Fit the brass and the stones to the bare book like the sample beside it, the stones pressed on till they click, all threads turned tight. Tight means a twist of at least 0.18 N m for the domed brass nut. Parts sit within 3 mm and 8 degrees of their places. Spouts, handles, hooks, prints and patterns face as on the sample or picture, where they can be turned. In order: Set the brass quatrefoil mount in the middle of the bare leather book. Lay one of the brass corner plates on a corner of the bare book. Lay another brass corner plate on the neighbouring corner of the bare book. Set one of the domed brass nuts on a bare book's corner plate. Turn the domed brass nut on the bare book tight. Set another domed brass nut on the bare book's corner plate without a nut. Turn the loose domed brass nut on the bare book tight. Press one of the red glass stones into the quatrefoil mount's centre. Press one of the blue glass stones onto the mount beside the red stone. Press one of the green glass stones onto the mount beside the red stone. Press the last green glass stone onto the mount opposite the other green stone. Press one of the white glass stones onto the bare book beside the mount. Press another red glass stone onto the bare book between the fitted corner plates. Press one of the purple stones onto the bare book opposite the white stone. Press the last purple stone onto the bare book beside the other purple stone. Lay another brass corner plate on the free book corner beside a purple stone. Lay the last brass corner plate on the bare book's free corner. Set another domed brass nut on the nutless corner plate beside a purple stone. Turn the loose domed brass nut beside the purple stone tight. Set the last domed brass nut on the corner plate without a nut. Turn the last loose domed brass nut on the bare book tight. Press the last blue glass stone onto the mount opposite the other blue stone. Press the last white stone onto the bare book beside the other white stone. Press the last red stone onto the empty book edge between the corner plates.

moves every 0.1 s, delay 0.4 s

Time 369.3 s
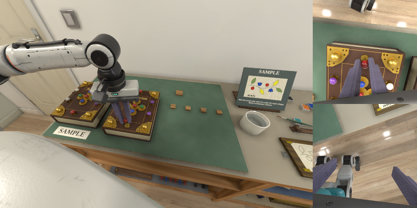C546 R597554249500600500580500440128e622512183 L471602318500600500400500491017e396540314 E527546

L500505502e499498499
L500506501
L500505500
L500505500
L500505500
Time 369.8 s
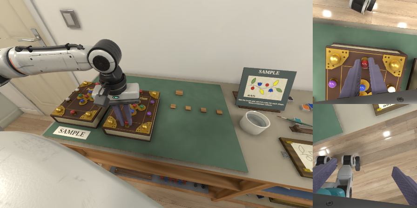C546 R597554249500600500580500440128e622512183 L471604318500600500400500491017e396540313 E527546

hold
hold
hold
L500505501
L500508500
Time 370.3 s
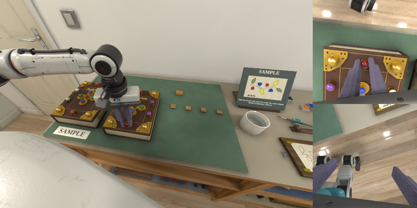C546 R597553249500600500580500440128e622512183 L471606318500600500400500491017e396540313 E527546

L500509501
hold
L501503501
L501498501
L501497501
hold
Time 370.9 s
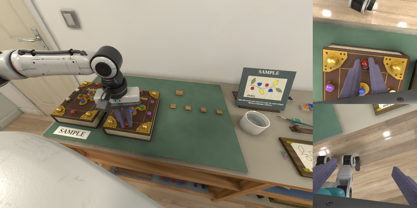C545 R597554249500600500580500440128e622512183 L471606319500600500400500491018e396541314 E527546

hold
hold
L500500500500500500500
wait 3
L500500500500500500511
hold
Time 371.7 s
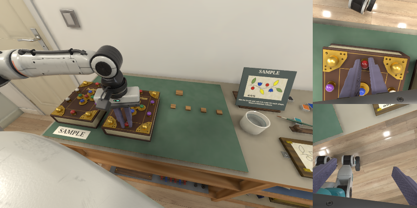C546 R597553249500600500580500440128e622512183 L470606318500600500400500491017e396541313 E527546

hold
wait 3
L500489500
L499477501500499500500
L491466502500495500500
L480460504500491500500
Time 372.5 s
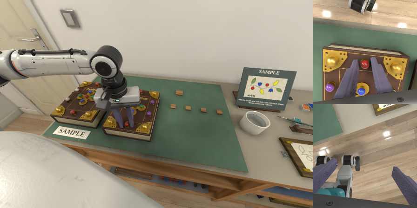C546 R597553249500600500580500440128e622512183 L470606318500600500400500491028e396541313 E527546

L464463506500485500500
L450471508500479500540
L442484510499475500540
L441495510499474500540
L449500508500478501540
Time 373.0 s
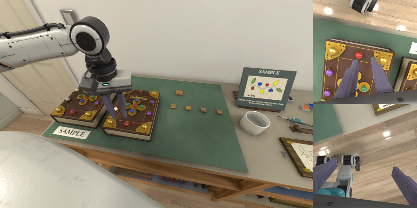C546 R597553249500600500580500440128e622512183 L464590320500600500402500481028e392537310 E527546

L461501506500483501540
L478501504500490501525
L491501502
L498500501
L500500501500500501500
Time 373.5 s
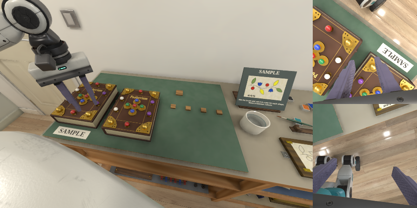C546 R597553249500600500580500440128e622512183 L434584324501600500421501439066e374541285 E527546

hold
hold
hold
hold
hold
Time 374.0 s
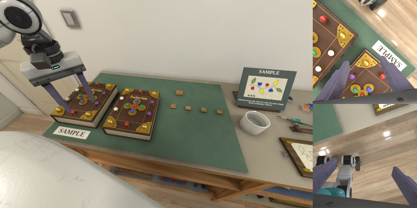C546 R597553249500600500580500440128e622512183 L431584325500600500423500436070e373541284 E527546

hold
hold
hold
hold
hold
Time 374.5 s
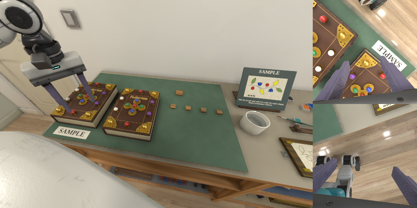C546 R597553249500600500580500440128e622512183 L431584325500600500423500436070e373541284 E527546

hold
hold
hold
hold
hold
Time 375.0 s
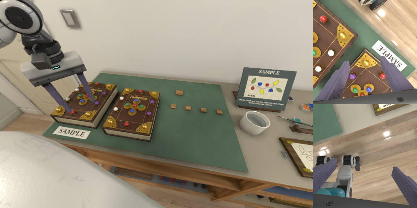C546 R597553249500600500580500440128e622512183 L431584325500600500423500436070e373541284 E527546

done
